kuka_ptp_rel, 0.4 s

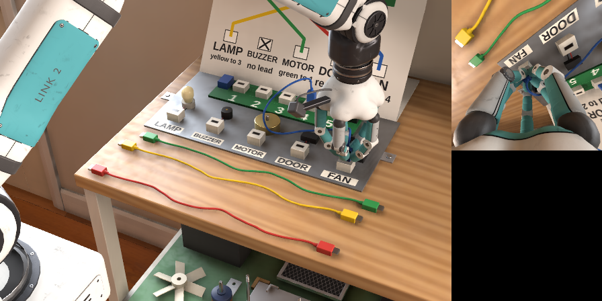R joints 26 39 87 1 51 -26, 611 -264 866, 3 0 -100, 100 -1 3, 10, tips 0 -10 147, 14 -3 148, 7 13 148, -7 13 148, -15 -4 149. Torso joints 613. Base. Camera -264 -532 1583, 68 39 -62, 47 -88 -4

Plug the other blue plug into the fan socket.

PTP_REL {A1 -0.08, A2 -0.03, A3 -0.01, A4 -0.01, A5 0.04, A6 0.08}
GRIP(33.8)
SET_thumb({thumb_x 0.0, thumb_y -9.8, thumb_z -1.1})
SET_index({index_x -0.1, index_y -1.4, index_z -0.2})
SET_middle({middle_x 2.7, middle_y 2.3, middle_z -0.6})
SET_ring({ring_x -3.1, ring_y 2.5, ring_z -0.3})
SET_little({little_x 3.0, little_y 1.8, little_z -2.2})
